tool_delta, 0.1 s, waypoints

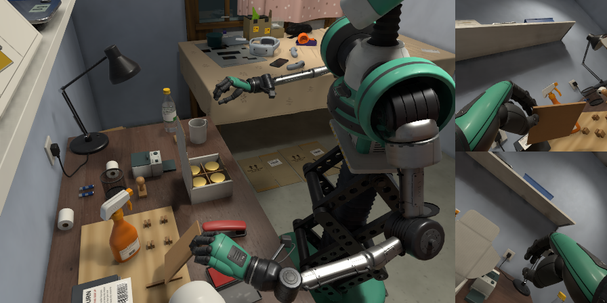R -31 556 1126, -76 57 -31, -52 -82 -22, 13, tips 15 33 124, 24 61 125, 7 61 125, -10 40 66, -22 39 59. L -68 621 472, -75 54 39, 52 84 -16, 1, tips 15 -37 124, 23 -54 125, 6 -52 125, -10 -40 65, -22 -39 59. Base. Camera 821, 0 58 81, 100 0 0

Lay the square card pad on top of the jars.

R500500499500500500501t500500500i500500500m500500500r500500500l501500499 L594475471514522475499t502484494i499506497m499508496r500500495l501499496 B500500500
